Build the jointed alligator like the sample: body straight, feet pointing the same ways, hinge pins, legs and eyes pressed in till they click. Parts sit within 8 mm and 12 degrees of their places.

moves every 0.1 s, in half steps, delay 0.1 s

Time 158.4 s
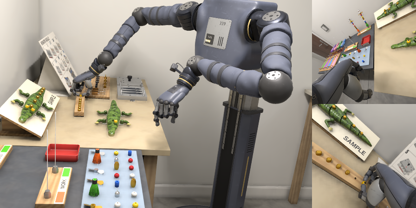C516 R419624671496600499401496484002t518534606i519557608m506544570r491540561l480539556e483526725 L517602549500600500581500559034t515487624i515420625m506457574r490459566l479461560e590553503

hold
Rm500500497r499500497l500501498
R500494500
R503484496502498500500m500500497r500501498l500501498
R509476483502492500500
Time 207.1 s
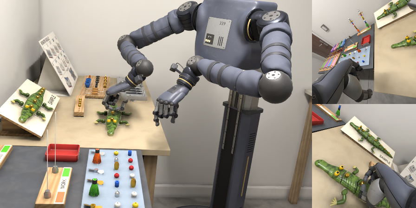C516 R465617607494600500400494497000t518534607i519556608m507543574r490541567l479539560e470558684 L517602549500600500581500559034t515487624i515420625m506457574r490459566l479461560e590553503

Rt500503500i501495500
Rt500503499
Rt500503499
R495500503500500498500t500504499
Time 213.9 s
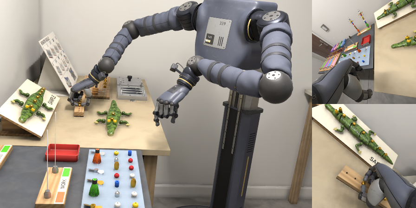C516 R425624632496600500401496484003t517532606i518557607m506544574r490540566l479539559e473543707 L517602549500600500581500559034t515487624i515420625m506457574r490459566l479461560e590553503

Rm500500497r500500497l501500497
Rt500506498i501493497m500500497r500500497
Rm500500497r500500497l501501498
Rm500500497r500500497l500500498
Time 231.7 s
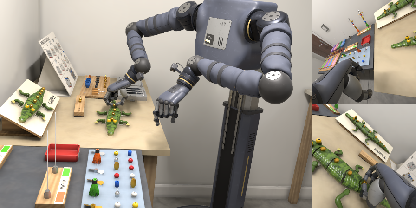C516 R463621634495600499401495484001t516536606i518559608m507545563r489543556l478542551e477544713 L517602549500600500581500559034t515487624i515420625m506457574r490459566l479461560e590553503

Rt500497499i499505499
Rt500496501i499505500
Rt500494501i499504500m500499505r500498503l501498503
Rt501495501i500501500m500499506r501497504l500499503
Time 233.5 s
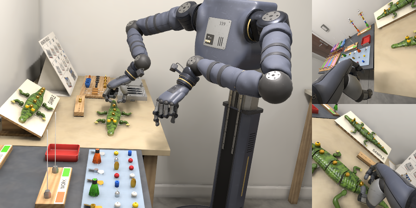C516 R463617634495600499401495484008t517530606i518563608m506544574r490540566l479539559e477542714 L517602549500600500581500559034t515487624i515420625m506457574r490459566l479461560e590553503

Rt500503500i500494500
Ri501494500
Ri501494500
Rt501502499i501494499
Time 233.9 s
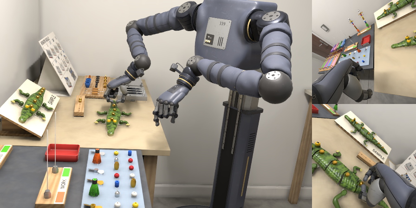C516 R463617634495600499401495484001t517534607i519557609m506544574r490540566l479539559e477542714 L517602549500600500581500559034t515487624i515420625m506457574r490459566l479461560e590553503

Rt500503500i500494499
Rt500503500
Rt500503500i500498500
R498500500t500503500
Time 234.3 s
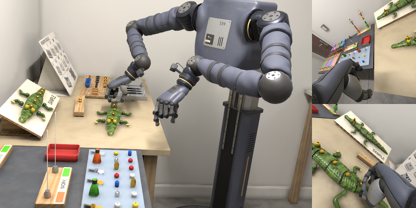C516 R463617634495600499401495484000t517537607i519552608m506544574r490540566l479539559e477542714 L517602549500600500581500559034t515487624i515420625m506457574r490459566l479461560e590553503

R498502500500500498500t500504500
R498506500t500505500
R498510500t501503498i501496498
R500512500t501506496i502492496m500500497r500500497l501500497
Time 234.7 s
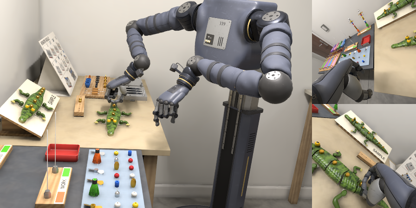C516 R463618634496600499401495484000t517540607i519552609m506544574r490540566l479539559e477542714 L517602549500600500581500559034t515487624i515420625m506457574r490459566l479461560e590553503

R502510502t501508494i502490494
R504510501t503520486i503481485r500500497
R504510501t505529476i504475475m501500497r500500497l500500498
R506510501t507530474i506473473m501500497l500500498
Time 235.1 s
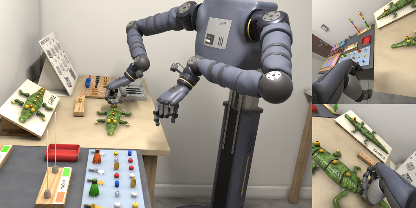C516 R463618634495600499401495484000t517540606i520551607m506544571r490540563l479539556e477543714 L517602549500600500581500559034t515487624i515420625m506457574r490459566l479461560e590553503

R506510501t507529475i507474475m500500497r500500497l500501498
R506512501i507474474m500500497r500501497l501501498
R506516503i507473474m500500497l501501498
R506518503m500500497r500501498l500501498
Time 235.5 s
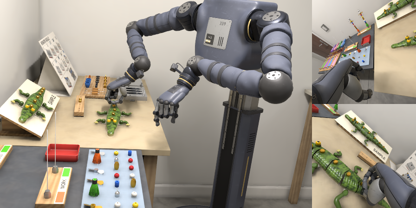C516 R464619634495600499401495484000t516543605i520551607m506544567r490540559l479540554e477543713 L517602549500600500581500559034t515487624i515420625m506457574r490459566l479461560e590553503

Rm500500497r500501498
Rm500501498l500501498
Rm500501498
Rr499501499
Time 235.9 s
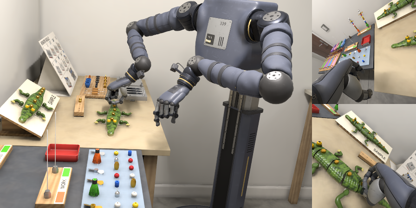C516 R464619634495600498401494484000t516543605i520552607m507544564r490541557l478542551e477544713 L517602549500600500581500559034t515487624i515420625m506457574r490459566l479461560e590553503

R501518506
R501518508r500501499
Rr500501499
R500518510
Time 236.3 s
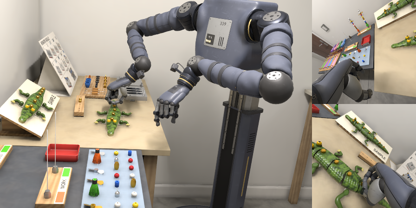C516 R464619634495600498401494484000t516543605i520552607m507545563r490542556l478542551e477544713 L517602549500600500581500559034t515487624i515420625m506457574r490459566l479461560e590553503

hold
hold
R501518508
hold
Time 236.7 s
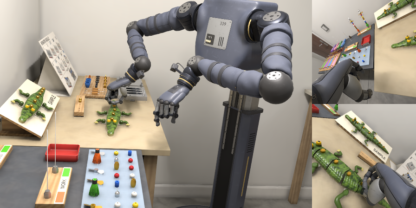C516 R464619634495600498401494484000t516543605i520552607m507545563r490543556l478542551e477543714 L517602549500600500581500559034t515487624i515420625m506457574r490459566l479461560e590553503

hold
R503522509
R503524509
R502526511
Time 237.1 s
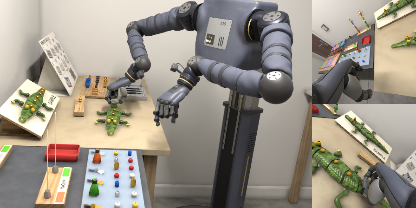C516 R464619634494600498401494484000t516543605i520552606m507545563r490543556l478542551e478543714 L517602549500600500581500559034t515487624i515420625m506457574r490459566l479461560e590553503

R502528511i507472475
hold
hold
hold
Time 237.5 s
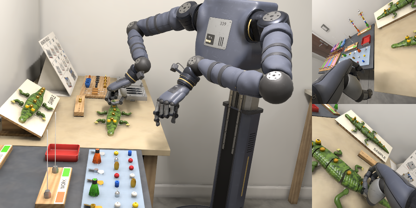C516 R464620635494600498401494484000t516543605i520552606m507545563r490543556l478542551e478544714 L517602549500600500581500559034t515487624i515420625m506457574r490459566l479461560e590553503

R502510502t506524479i506474479m500500501r500500501l500500501
R498500500503500496500t504514490i503484490m500499505r500499504l501499504
R494490501t501492500i499506500m500498508r500498508l501498507
R485480506t501485503i498514501m500500506r500499506l500498505e497478506
R457482515t501485503m500500504
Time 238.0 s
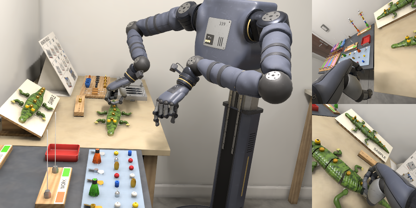C516 R463619635496600499401496484000t517540604i519553606m507543569r490541562l479540556e477542714 L516602549500600500581500559034t515487624i515420625m506457574r490459566l479461560e590553503

R425492526m500500502r500500502l500500502
R398500538t500497499m500500504r500500502
R383500543i500501500
R386500542t500500499r500500502l500500501
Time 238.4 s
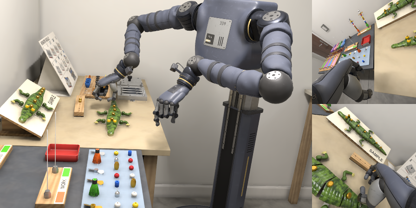C516 R449617640496600500401496484012t517528608i518565608m507543572r490541564l478540558e478536718 L517602549500600500581500559034t515487624i515420625m506457574r490459566l479461560e590553503

R398500538r500499501
R425500526r500499501
R455500517l501499501
R478500509
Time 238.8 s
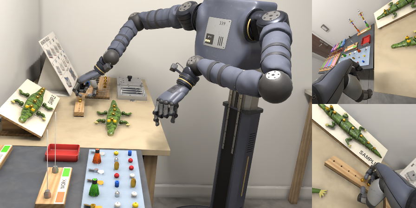C516 R426617648496600499401496484012t517528606i518566608m507544574r490540566l478540559e479533719 L517602549500600500581500559034t515487624i515420625m506457574r490459566l479461560e590553503

hold
hold
hold
hold
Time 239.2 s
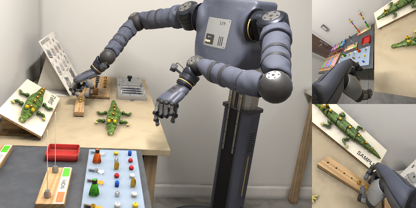C516 R424617649496600499401496484012t517528606i518566608m507544574r490540566l479539560e479533719 L517602549500600500581500559034t515487624i515420625m506457574r490459566l479461560e590553503

hold
R502500498
hold
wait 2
R494510497
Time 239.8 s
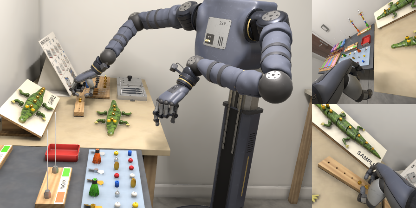C516 R424617649496600499401496484012t517528606i518566608m507544574r490540566l479539560e479533719 L517602549500600500581500559034t515487624i515420625m506457574r490459566l479461560e590553503

R489518494
R491526494
R494528497
R498524500
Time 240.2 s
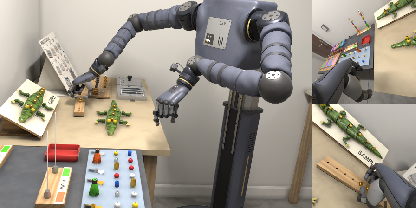C516 R423621648496600499401496484012t517528606i518566608m507544574r490540566l479539560e477536717 L517602549500600500581500559034t515487624i515420625m506457574r490459566l479461560e590553503

R500514500
R500506502
hold
hold
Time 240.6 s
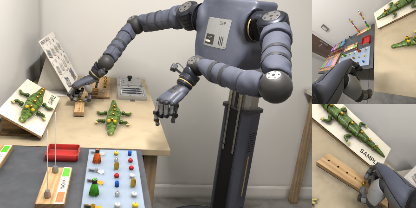C516 R422624648496600499401496484012t517528606i518566608m507544574r490540566l479539560e477537716 L517602549500600500581500559034t515487624i515420625m506457574r490459566l479461560e590553503

Rt500504501i500496500
Ri500495500
hold
Rt500504500i500495500
Ri500495500
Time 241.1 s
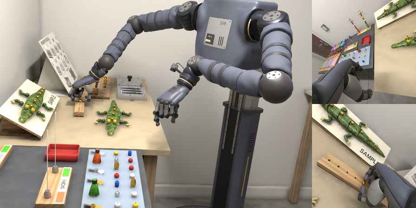C516 R423623648496600499401496484007t517530606i518561608m507544574r490540566l479539560e477537717 L517602549500600500581500559034t515487624i515420625m506457574r490459566l479461560e590553503

Ri500495500
Rt500503500i500495500
Rt500500499i500499499l500500499
Rt501503498i501497498m500500498r500500498l500501498
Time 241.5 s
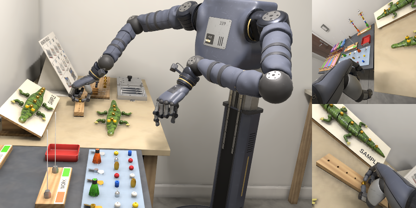C516 R422623648496600499401496484003t517533607i518558608m507544574r490540566l479539560e477537717 L517602549500600500581500559034t515487624i515420625m506457574r490459566l479461560e590553503

Rt501506497i501494496m500500497r500500497l501500497
Rm500500497r500500497l501500497
Rt500506498i501493497m500500497r500500497l501500497
Rm500500497r500500497
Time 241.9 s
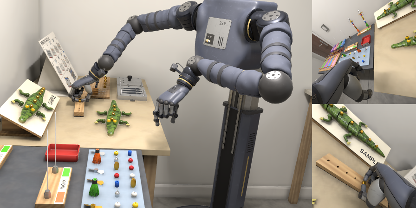C516 R422624648496600499401496484002t518534605i518558607m507544571r490540563l479539557e477537717 L517602549500600500581500559034t515487624i515420625m506457574r490459566l479461560e590553503

Rm500500497r500500497l500500498
Rm500500497r500500497l500500498
hold
R500496500m500500497r500501497l500501498
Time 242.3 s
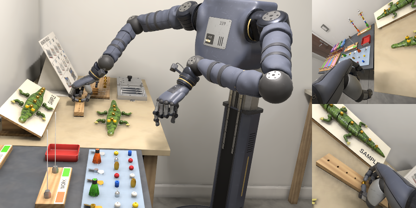C516 R422624648496600499401496484002t518534606i518558607m507544567r490540560l479539554e477537717 L517602549500600500581500559034t515487624i515420625m506457574r490459566l479461560e590553503

R500486500
R500478500m500500497l500501498e499482506
R502474500
R512474500m500501498r499501499l500501499
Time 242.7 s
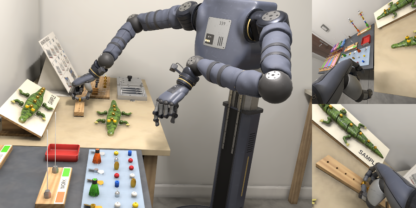C516 R422620648496600499401496484002t517534606i518557608m507544564r491541557l479540552e477534717 L517602549500600500581500559034t515487624i515420625m506457574r490459566l479461560e590553503

R526476500
R553484499
R579494499r500502499
R597498500
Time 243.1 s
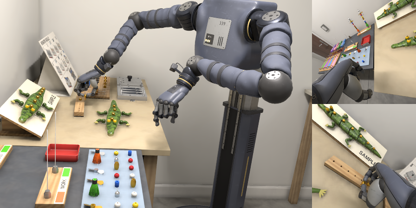C516 R431616648496600499401496484002t517534606i518557608m507545563r490541557l478541551e479532720 L517602549500600500581500559034t515487624i515420625m506457574r490459566l479461560e590553503

R606498497500502500500
R602500499
R591500499
R567500499
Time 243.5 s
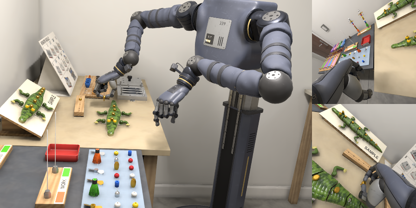C516 R455616647495600499401495485002t517534606i518557608m507545563r490543556l478541551e482532724 L517602549500600500581500559034t515487624i515420625m506457574r490459566l479461560e590553503

R543500499
R520500499
hold
hold
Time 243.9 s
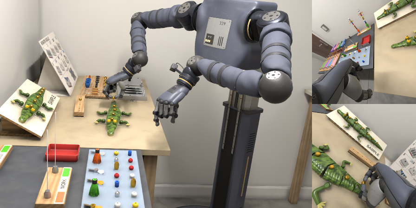C516 R460616647496600499401496485002t517534606i518557608m507545563r490543556l478541551e482532724 L517602549500600500581500559034t515487624i515420625m506457574r490459566l479461560e590553503

hold
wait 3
R498500500
hold
hold
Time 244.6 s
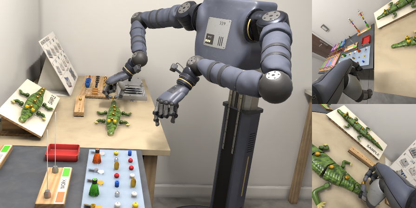C516 R460616647496600499401496485002t517534606i518557608m507545563r490543556l478541551e482532724 L517602549500600500581500559034t515487624i515420625m506457574r490459566l479461560e590553503

hold
R507508497500500502500
R511518496
R509520497500500502500
R504518499
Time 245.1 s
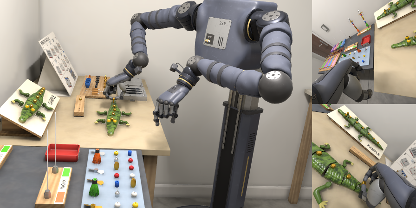C516 R461618647495600499401495485002t517534606i518557608m507545563r490543556l478541551e482534723 L517602549500600500581500559034t515487624i515420625m506457574r490459566l479461560e590553503

R502514500
R500508500
hold
hold
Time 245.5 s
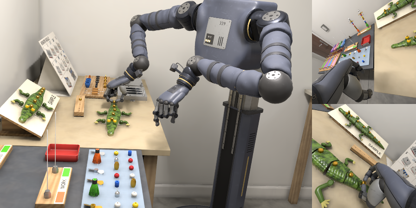C516 R462620647494600499401494485002t517534606i518558608m507545563r490543556l478541551e482536722 L517602549500600500581500559034t515487624i515420625m506457574r490459566l479461560e590553503

hold
R500506502t501511495i502488493m500500501r500500501
R500508502t502518490i504481488l500500501
R502510502t503520488i505479486
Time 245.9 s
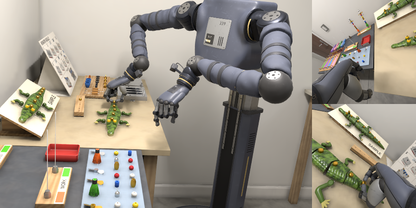C516 R462621647494600499401494485002t517534606i518557608m507545563r490543556l478541551e482536722 L517602549500600500581500559034t515487624i515420625m506457574r490459566l479461560e590553503

R502512502t503521487i505478485r500500499l500501500
Rm500500499
hold
hold
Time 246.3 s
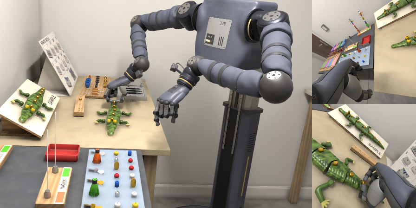C516 R462621647494600499401494485002t517534606i518558608m507545563r490543556l478542551e482536722 L517602549500600500581500559034t515487624i515420625m506457574r490459566l479461560e590553503

Rt504528480i507472477
R502512502t505530478i508471475
R502514502i508471474
R502514502
R502514502
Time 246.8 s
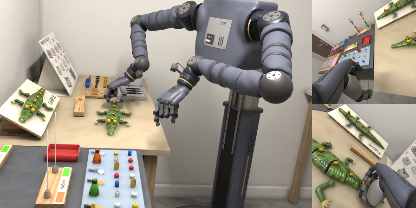C516 R462621647494600499401494485002t517535606i518558608m507545563r490543556l478542551e482536722 L517602549500600500581500559034t515487624i515420625m506457574r490459566l479461560e590553503

hold
hold
hold
R499514504
hold
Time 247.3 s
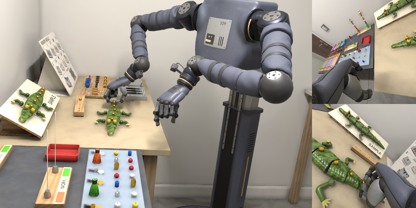C516 R462621647494600498401494485001t518536605i518559607m507545563r490543556l478542551e482536722 L517602549500600500581500559034t515487624i515420625m506457574r490459566l479461560e590553503

R499516504
hold
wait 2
R500516502
hold
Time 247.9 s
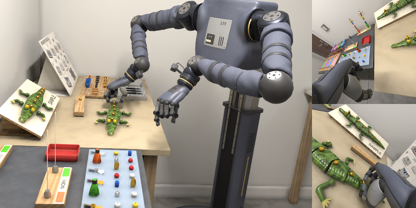C516 R462622647494600498401493485001t518536605i518559607m507545563r490543556l478542551e482536722 L517602549500600500581500559034t515487624i515420625m506457574r490459566l479461560e590553503

R499518504
hold
hold
R498508502
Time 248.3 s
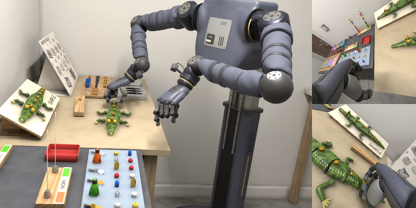C516 R462622647493600498401493485001t518536605i518560607m507545563r490543556l478542551e482536722 L517602549500600500581500559034t515487624i515420625m506457574r490459566l479461560e590553503

R498502502
R498500502
hold
hold
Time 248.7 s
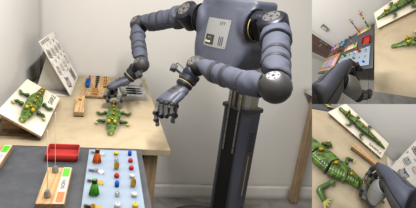C516 R462621647494600499401494485001t518537605i518560608m507545563r490543556l478542551e482536722 L517602549500600500581500559034t515487624i515420625m506457574r490459566l479461560e590553503

Rt503523484i506474482
R498502500t501508495i502490495
Rt500499500i500501500
Rt500498500i500503500
Rt500497500i499504500
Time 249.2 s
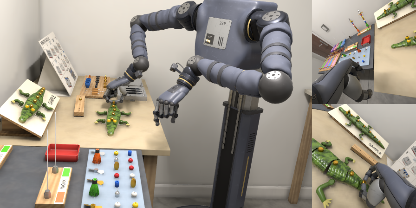C516 R462621647494600499401494485002t518536605i518560608m507545563r490543556l478542551e482536722 L517602549500600500581500559034t515487624i515420625m506457574r490459566l479461560e590553503

Rt500496500i499504500
Rt500494501i499504500m500499505r500500503l501498503
Ri500502500m500499506r500499504l500499503
Rm500500507r500498507l500499504
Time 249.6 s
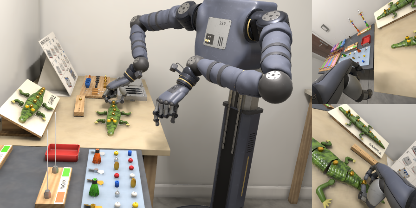C516 R461622647494600499401494485009t518530606i517565608m507544565r490543558l478541553e482536722 L517602549500600500581500559034t515487624i515420625m506457574r490459566l479461560e590553503

R502496500m499500506l500499502
R504490501m499500505r500500503l501498504
R504484501r500500502
R502482500m500500502r500500502l501499503
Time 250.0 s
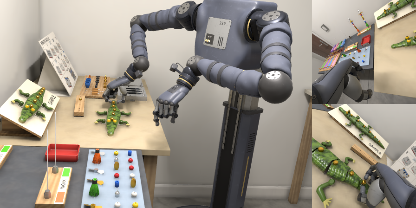C516 R462621647494600499401494485011t518529606i518565608m506544572r490541563l478540556e482536722 L517602549500600500581500559034t515487624i515420625m506457574r490459566l479461560e590553503

R498486500
R496492499r500499501l500500501
Rr500499501
hold
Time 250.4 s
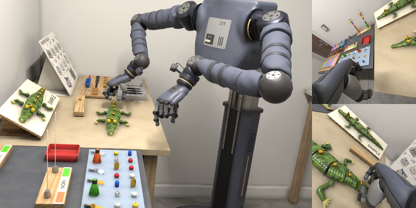C516 R462618647494600499401494485011t518529606i518565608m506544574r490540565l479539559e482534723 L517602549500600500581500559034t515487624i515420625m506457574r490459566l479461560e590553503

hold
Rt500505500i501495500
hold
Ri500495500
Ri500495500
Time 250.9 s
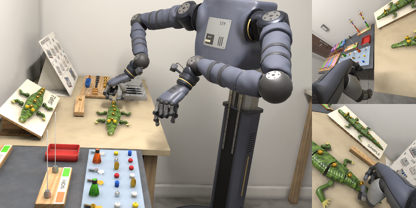C516 R462618647494600499401494485004t518533607i518561608m506544574r490540566l479539559e482534723 L517602549500600500581500559034t515487624i515420625m506457574r490459566l479461560e590553503

Rt500501500i500495500
Rt500502500i501495500
Rt500503500i501495500
Rt500503500i501495500
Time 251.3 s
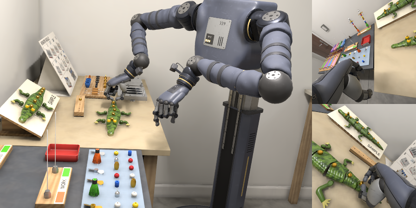C516 R462618647494600499401494485000t518535607i519555608m506544574r490540566l479539559e482534723 L517602549500600500581500559034t515487624i515420625m506457574r490459566l479461560e590553503

Rt500503500
Rt500503500
R498500500t500503500
R496500499500500498500t500504500
